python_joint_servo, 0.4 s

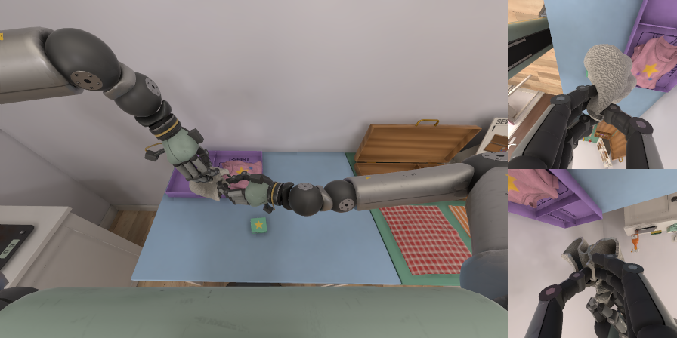R joints 77 47 -110 138 6 -31 -21, 415 77 1016, 41 85 -34, -90 44 0, 1, tips 0 -9 144, 23 8 147, 0 10 145, -23 21 147. L joints 123 52 -107 127 -62 32 -5, 406 125 1076, -11 -39 -92, 99 2 -13, 4, tips 0 15 143, 23 2 146, 0 -6 148, -23 9 142. Torso joints 732. Base. Head 0 52. Camera 130 0 1452, 62 0 -79, 0 -100 0
right.servo_j([1.350, 0.824, -1.925, 2.412, 0.113, -0.536, -0.372])
right.gripper.move(0.001)
right.move_thumb(0.000, -0.009, 0.144)
right.move_index(0.023, 0.008, 0.147)
right.move_middle(0.000, 0.010, 0.145)
right.move_ring(-0.023, 0.021, 0.147)
left.servo_j([2.140, 0.911, -1.871, 2.213, -1.086, 0.565, -0.080])
left.gripper.move(0.004)
left.move_thumb(0.000, 0.015, 0.143)
left.move_index(0.023, 0.002, 0.146)
left.move_middle(0.000, -0.006, 0.148)
left.move_ring(-0.023, 0.009, 0.142)
torso.move(0.732)
base.move(0.000, 0.000, 0.000)
head.move(-0.001, 0.901)

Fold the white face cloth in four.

right.servo_j([1.592, 0.842, -1.880, 2.432, -0.224, -0.420, -0.026])
right.gripper.move(0.000)
right.move_thumb(0.000, -0.003, 0.142)
right.move_index(0.023, 0.009, 0.147)
right.move_middle(0.000, -0.001, 0.140)
right.move_ring(-0.023, 0.022, 0.147)
left.servo_j([2.122, 1.081, -1.903, 2.250, -1.042, 0.537, -0.214])
left.gripper.move(0.000)
left.move_thumb(0.000, -0.004, 0.133)
left.move_index(0.023, 0.014, 0.139)
left.move_middle(0.000, 0.012, 0.139)
left.move_ring(-0.023, 0.010, 0.140)
